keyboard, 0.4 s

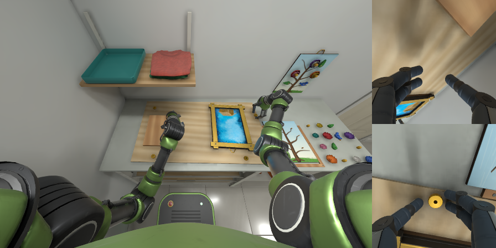R 518 712 584, 0 100 0, 27 0 -96, 36, tips 0 -27 146, 12 26 147, -12 26 147. L -47 637 472, 19 82 54, -48 -40 78, 38, tips 0 28 145, 12 -27 147, -12 -27 146. Base. Head 0 55. Camera 1538, 0 82 57, 100 0 0

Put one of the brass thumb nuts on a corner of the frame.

R> x23 thumb 0 16 -5 index 0 -13 -4 middle 0 -13 -3
